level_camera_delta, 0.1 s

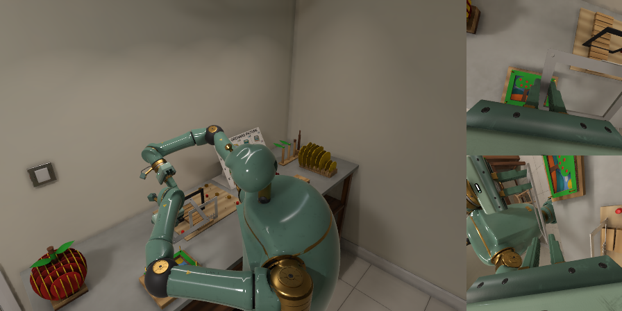R -262 663 1022, 55 63 -55, -40 77 49, 18. L -280 730 863, -28 90 35, 72 -5 69, 17. Base. Camera 952, -1 44 90, 100 2 0

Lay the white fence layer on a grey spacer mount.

R517510519512498513500 L484528468486501489483 B500500500
